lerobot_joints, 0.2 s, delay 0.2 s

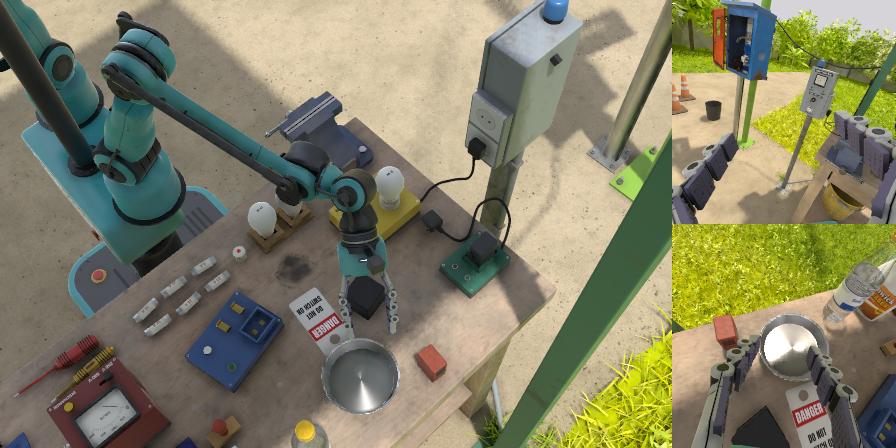R joints 66 24 119 -40 69 -115, 148 -809 141, -39 -57 -72, -83 56 1, 62. L joints 22 -4 114 83 79 117, 517 104 350, 55 -83 -12, -72 -54 43, 116. Torso joints 94. Camera -165 -1183 1389, 28 40 -87, 75 -66 -6
{"right_j1.pos": 65.8, "right_j2.pos": 23.9, "right_j3.pos": 118.8, "right_j4.pos": -39.6, "right_j5.pos": 68.7, "right_j6.pos": -114.6, "right_grip.pos": 54, "left_j1.pos": 21.9, "left_j2.pos": -4.3, "left_j3.pos": 113.7, "left_j4.pos": 83.0, "left_j5.pos": 78.5, "left_j6.pos": 117.1, "left_grip.pos": 100, "t1.pos": 93.8}

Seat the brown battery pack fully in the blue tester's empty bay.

{"right_j1.pos": 67.7, "right_j2.pos": 27.6, "right_j3.pos": 127.5, "right_j4.pos": -30.1, "right_j5.pos": 48.9, "right_j6.pos": -138.4, "right_grip.pos": 54, "left_j1.pos": 21.9, "left_j2.pos": -4.3, "left_j3.pos": 113.7, "left_j4.pos": 83.0, "left_j5.pos": 78.5, "left_j6.pos": 117.1, "left_grip.pos": 100, "t1.pos": 93.8}
